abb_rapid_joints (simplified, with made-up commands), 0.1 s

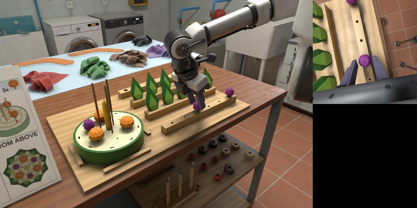R joints 67 103 -103 133 -98 92 -24, 590 -101 915, 0 -38 -93, -100 1 0, 36. Torso joints 678. Base. Camera 153 367 1273, 71 -50 -50, -59 -81 -3
MoveAbsJ [66.7,103.1,-102.6,132.8,-97.8,92.2,-23.9], v10, fine, tool0;
g_MoveTo 36.4;
Set_torso [678.0];
Set_base [0.0,0.0,0.0];

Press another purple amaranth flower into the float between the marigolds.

MoveAbsJ [67.0,102.3,-104.6,132.5,-99.9,91.1,-24.1], v100, fine, tool0;
Set_base [0.1,0.1,0.0];
